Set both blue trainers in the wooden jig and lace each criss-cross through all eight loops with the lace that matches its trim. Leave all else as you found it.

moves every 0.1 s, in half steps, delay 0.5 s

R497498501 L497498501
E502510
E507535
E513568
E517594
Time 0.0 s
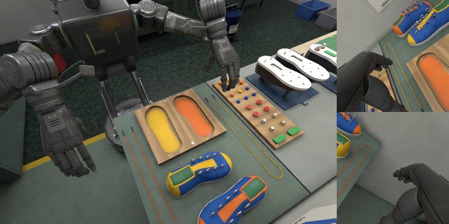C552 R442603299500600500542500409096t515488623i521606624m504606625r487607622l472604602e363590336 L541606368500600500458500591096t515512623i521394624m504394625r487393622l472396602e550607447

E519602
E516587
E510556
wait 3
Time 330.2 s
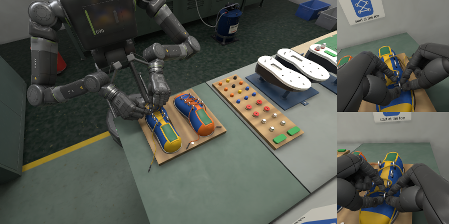C552 R475635353569571514534485407000t514540625i516554626m506544565r490542558l479541553e358631377 L480633356473585454449528581003t515466624i516440626m506456574r490460566l478461559e524630457

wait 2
Lt500496500i500505500
hold
Lt500496500i500506500
Lt500496500i501506500
Lt501500500
Lt501496499i501505498m500500499r500500499l501500499
Lt501493497i501506497m500500497r500500497l501500497
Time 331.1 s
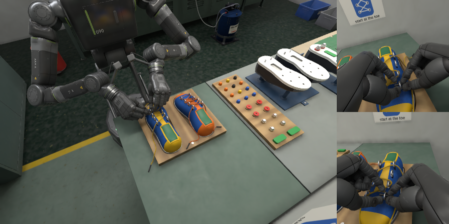C552 R475635353569571514534485407000t514540625i516554626m506544565r490542558l479541553e358631377 L480633356474585454449528581000t515464624i516443626m506456574r490460566l478461559e524630458

Lt501491497i501507497
Lt501493498i501506498m500500497r500500497l500500497
Lt500495499i500505499m500500497r500500497
Li501505499m500500497l500499498
Lr500499498l500499499
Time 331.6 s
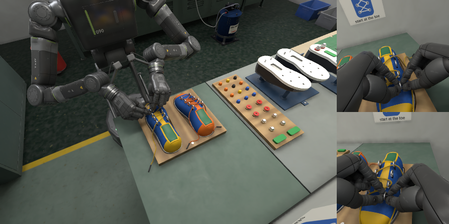C552 R475635353569571514534485407000t514540625i516554626m506544565r490542558l479541553e358631377 L480633356474585454449528581000t515463624i517447626m506456573r490460565l479461558e524630458

Lr500499499
hold
hold
hold
hold
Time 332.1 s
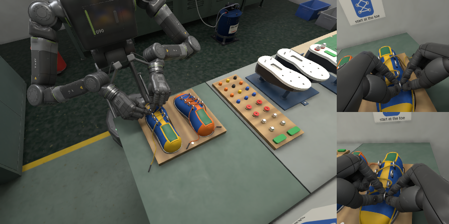C552 R475635353569571514534485407000t514540625i516554626m506544565r490542558l479541553e358631377 L480633356474585454449528581000t515463624i517446626m506456568r490460561l479460554e524630458

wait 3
Rt502509497i502491497
R499498502499500497500t502503498i501496498m500500503r500500502l501500502
R497498501t501497499i499503499m500500506r500497504l500500503
R496494500500500500500t501494499i499506499m500499507r500499506l500499504
R486486497t500494500i499506500m500500505l500500503
R478474495501500498500t500496500r500501503l500500502 L503496504
R486460497505500489500t500499500i500501500m500500501r500500502l500500501 L509494509
R499448502510502480500l500499501 L517490515t502494498
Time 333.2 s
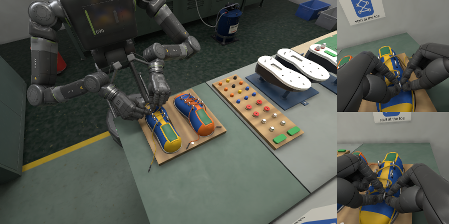C552 R474635353570570513534484407000t515538625i516555626m506544569r490541561l479541555e358632378 L480633356474585454449528581000t515462624i517446626m506456568r490459560l479460554e524630458

R509456505511504479500 L520492514
R512470504508502484500 L516494513
R506484501505502491500l501499501 L510494507496502498500
R502492501 L504494504492504498500
L505492503484508501500
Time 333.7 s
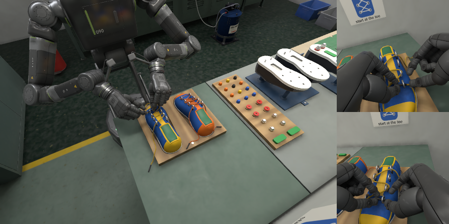C552 R472628352574565516533485407003t515533624i516560625m506543574r490540566l478540558e355630377 L482632358474585454449528581000t515462624i517446626m506456568r490459560l479460554e525629459

L507490504477510502500e514500543
L510490503472512502500
L510490503470514501500
L510492503470514503500
L509492505470512501500
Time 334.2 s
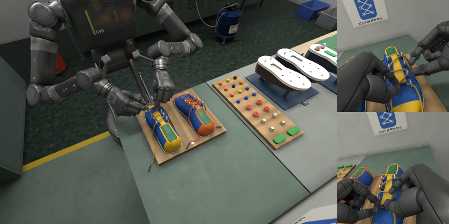C552 R474624352579559517530487405003t515533624i516560625m506543574r490540566l479539560e357632378 L485631359472582450451533581000t515462624i517446626m506456568r490459560l479460554e528629464

L507492504472512502500
L508490502474512503500
L506494501479510501500
L504494502487506500500
L501496503493502501500
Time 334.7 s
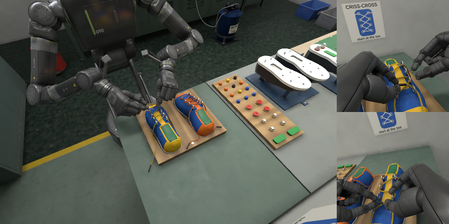C552 R474624352579559517530487406003t515533624i516560625m506543574r490540566l479539560e357632378 L487628359465567435460552575000t515462624i517446626m506456568r490459560l479460554e530630476

hold
hold
hold
hold
hold
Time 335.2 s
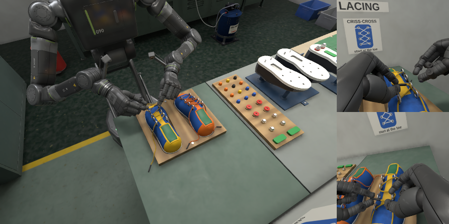C552 R474624352579559517530487406003t515533624i516560625m506543574r490540566l479539560e357632378 L488627359460557428464563569000t515462624i517446626m506456568r490459560l479460554e528632481

L498498499
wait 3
R503502504503502495500
R511506505505504491500
R522514509506506488500
R530516511505506485500
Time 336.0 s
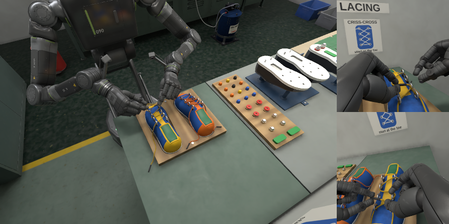C552 R474624352579559517530487406003t515533624i516560625m506543574r490540566l479539560e357632378 L488627359460556428464563569000t515462624i517446626m506456568r490459560l479460554e528632481

R528518512 Lt501495499
R522512509502502496500
R513506505
R507504504
R504500502
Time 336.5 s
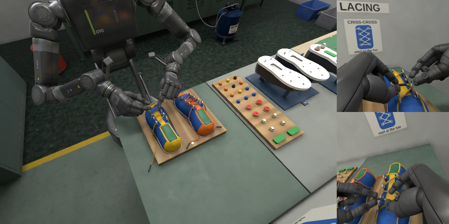C552 R478626354584552516526488404003t515533624i516560625m506543574r490540566l479539560e360637383 L488627359460556428464563569000t515462624i517446626m506456568r490459560l479460554e528632481

hold
hold
hold
Rt500505500i500496500
hold
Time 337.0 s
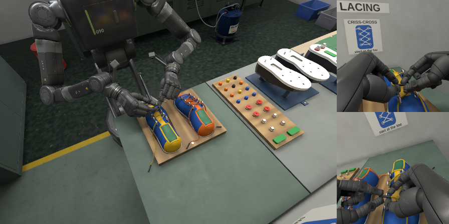C552 R482628355585550516525489404003t515533624i516560625m506543574r490540566l479539560e364639385 L488627359460556428464563569000t515462624i517446626m506456568r490459560l479460554e528632481

Ri500496500
Rt500504500i500496500
Rt500503500i500496500
Rt500501500i500498500
Rt501505498i501495498m500500499r500500499l500500499
Rt501507497i501494497m500500497r500500497l500500497
Rt501508498i501493498
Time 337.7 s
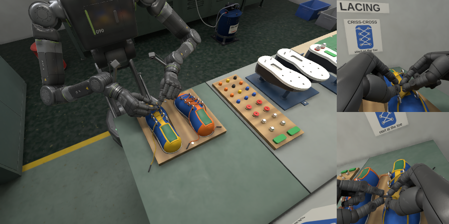C552 R482628355585550516525489404000t515537624i516556625m506543574r490540566l479539560e364639385 L488627359460556428464563569000t515462624i517446626m506456568r490459560l479460554e528632481

Ri501493498m500500497r500500497l501500497
Rm500500497r500500497
Rm500500497r500500497l501501498
hold
Rm500500497r500501498l500501498
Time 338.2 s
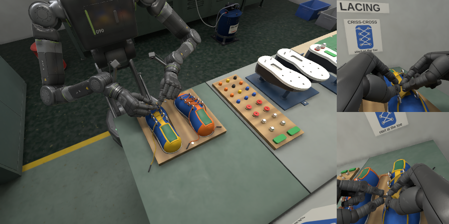C552 R482628355585550516525489404000t515538624i516554625m506543572r490540564l479539558e364639385 L488627359460556428464563569000t515462624i517446626m506456568r490459560l479460554e528632481

hold
hold
Rm500501499r500501499l500501499
hold
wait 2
Lt501496499i500504499
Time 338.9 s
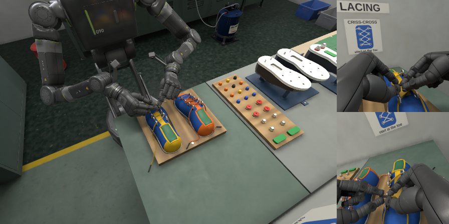C552 R482628355585550516525489404000t515538625i516554626m507544565r490541559l479541553e364639385 L488627359460556428464563569000t515462624i517446626m506456568r490459560l479460554e528632481

L497498501499500497500t501499500i500502500
L499496502t500501500i501500500
L502496505500500500500t500501500i500499500
L512490515t500501500i500497500
R497496501496502503500 L520488523500498500500t500502500i499496500
R496494498490502511500e505490485 L517492520499486493500t500505500i499491500m500500501r500500501
R497492496484502519500 L509498509499474488500t500502500m500500503r500500502l500501502
R497490492479504523500 L505504498499464484500i499494499m500500504r500501504l501502503e437558493
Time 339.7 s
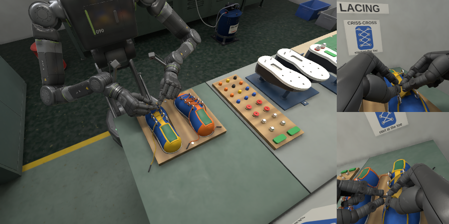C552 R482628355585550516525489404000t515538625i516554626m507545565r490541559l479541553e364639385 L489626359460556428465563569000t515464625i517447626m506456568r490459560l479460554e528632481

R497490492478504527500 L505506494498458481500m500501504
R499490493477504529500 L503506495497462483500m500500502l500500502
R499490493476504530500 L501504498497470487500m500500502r500500502
R499494493478504527500 L501502498499482493500l500500501
R501500494483504521500 Ll500500502
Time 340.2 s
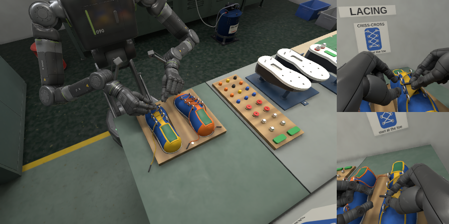C552 R481628354579561509524482405000t515538625i516554626m507545565r490541559l479541553e366637382 L493626362475558422459566563004t515467625i516440626m506456571r490460563l479461556e523637484

R504512493489502512500 L500498500501498498500i500501500
R504520493e499498497
R504518496
R504508500
R509502505 L497498501
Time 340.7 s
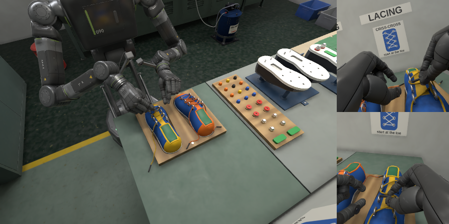C552 R481627351563577493527470408000t515538625i516554626m507545565r490541559l479541553e372632376 L495627361498559419452571552004t515467625i516439626m506456574r490460566l479461559e509647481

R512500508499502502500
R513500509497502505500
R513498509496504507500
R511498505496504507500
R508498506497502505500
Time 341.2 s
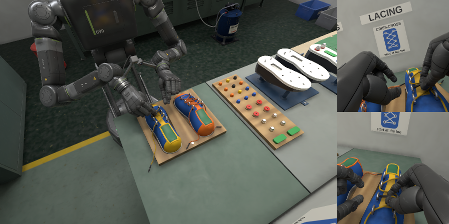C552 R482631350561579491527469409000t515538625i516554626m507545565r490541559l479541553e373632376 L495627361499559419453571552003t515467625i516440626m506456574r490460566l478461560e509647481

R504498504498500504500
hold
hold
hold
L500498500504502504500e518490496
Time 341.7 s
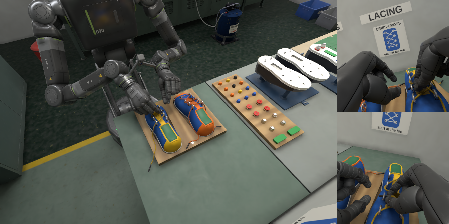C552 R486631351557581488527468409000t515538625i516554626m507545565r490541559l479541553e378632377 L495627361499559419453571552003t515467625i516440626m506456574r490460566l478461560e509647481

L499500497509506509500
L499500493517510515500
L498502490523512521500
L501502489526514524500
L499504488526516524500
L499504488526516524500
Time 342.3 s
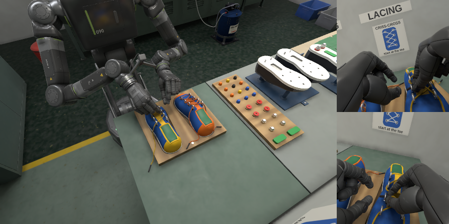C552 R486631352556582488527468409000t515538625i516554626m507545565r490541559l479541553e379632377 L495627360496561421451568555003t515467625i516440626m506456574r490460566l478461560e512645480

L499504488527514522500
L498504490527514522500
L498504490526514524500
L499504488526514524500e530462472
L497504487523514521500e523466471
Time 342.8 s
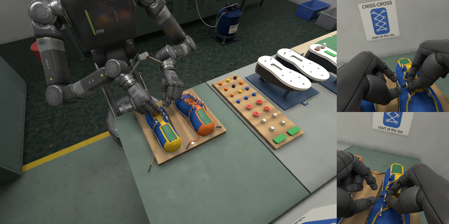C552 R486631352556582488527468409000t515539625i516554626m507545565r490541559l479541553e379632377 L494629358474573437448544573003t515467625i516440626m506456574r490460566l478461560e523636473

L496506487517510515500e512478477
L493508487509506509500
L493506492
R497498501 L496504496
hold
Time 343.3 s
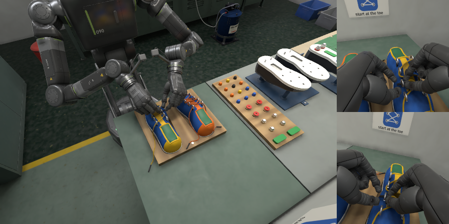C552 R486631352556582488527468409000t515538625i516554626m507545565r490541559l479541553e379632377 L493631355452577459452516586003t515467625i516440626m506456574r490460566l478461560e530627466

Li500499500
hold
hold
R497498501501500498500 L497500501498498499500
R497498501502500496500 L497500501496498498500
